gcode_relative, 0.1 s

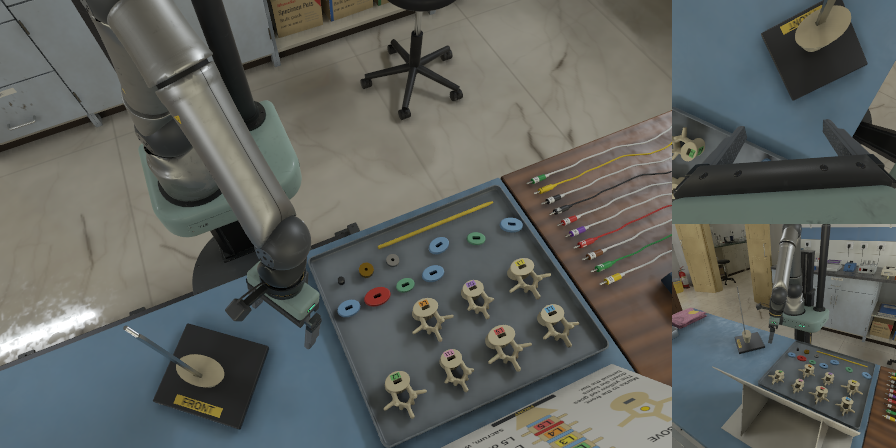R 441 72 107, 11 -21 -97, -86 -51 1, 110. Base. Camera 732 114 904, -47 12 -87, 37 92 -7

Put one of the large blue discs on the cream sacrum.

G91 G1 X-0.6 Y23.2 Z-6.5 A-1.3 B-0.5 C-5.3 S110.0
